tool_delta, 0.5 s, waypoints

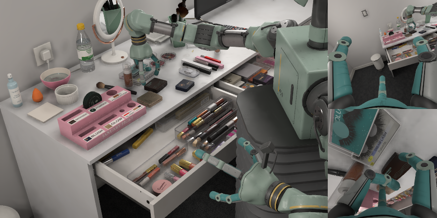R -137 915 1639, 6 100 -4, 84 -7 -54, 70, tips 0 29 103, 44 25 147, -44 25 147. L 85 695 810, -66 7 75, 72 -22 66, 142, tips 0 82 147, 71 -41 147, -71 -41 147. Base. Camera 953, -4 55 83, 100 6 0

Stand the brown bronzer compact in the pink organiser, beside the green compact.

R501500500500500500513t500500500i508505500m492505500 L500500500500500500500 B500500500
